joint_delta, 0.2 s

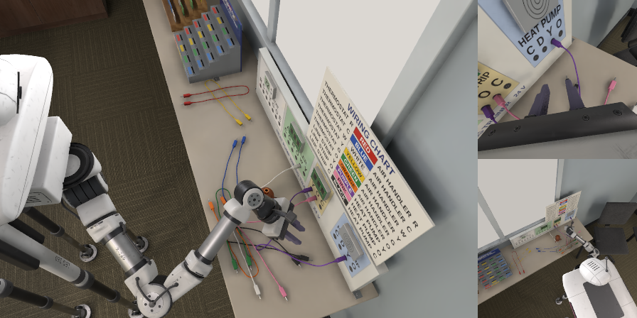R joints 64 66 -72 114 -149 94 59, 823 -161 897, 63 -33 -70, -47 -88 0, 32. Torso joints 569. Base. Camera 609 -462 1850, 6 52 -85, 99 -12 0

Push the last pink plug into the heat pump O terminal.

R523547457496511523597500 T502 B500500500
